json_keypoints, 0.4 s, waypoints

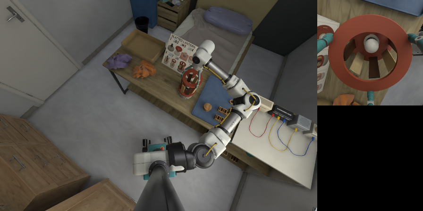R 592 -332 1031, 1 0 -100, -64 77 -1, 157, tips 0 -85 201, 73 43 202, -73 43 202. Base. Camera 77 -14 1833, 36 -3 -93, -10 -100 0
{"arm": {"points": [590.9, -331.8, 1150.9, 648.4, -400.6, 1031.8, 536.2, -264.2, 1029.9], "thumb": [0.0, -85.0, 201.3], "index": [72.8, 42.9, 202.0], "middle": [-72.7, 43.2, 201.9]}, "base": [0.0, 0.0, 0.000]}

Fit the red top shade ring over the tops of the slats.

{"arm": {"points": [590.9, -327.3, 1136.1, 642.9, -389.8, 1016.2, 538.9, -265.4, 1015.9], "thumb": [0.0, -55.9, 205.8], "index": [29.4, 17.4, 205.0], "middle": [-31.7, 19.2, 204.9]}, "base": [0.1, 0.0, 0.000]}
